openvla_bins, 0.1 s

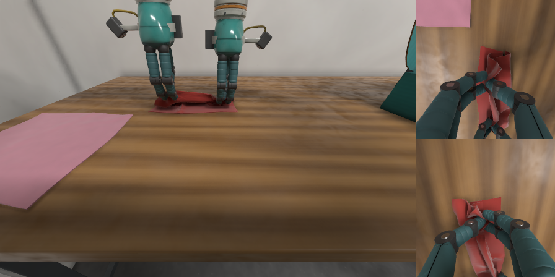R 39 -102 344, -1 83 56, -1 56 -83, 0, tips 0 -9 146, 12 3 147, -12 4 147. L -89 -106 318, 0 78 62, 0 -62 78, 0, tips 0 8 146, 12 -5 147, -12 -5 147. Base. Head 0 35. Camera 941, 0 -82 -57

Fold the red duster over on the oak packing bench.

128 128 128 128 128 128 0 128 127 129 128 130 129 128 130 129 128 128 129 127 128 128 0 128 128 128 128 128 128 128 128 128 128 128 128 128 128
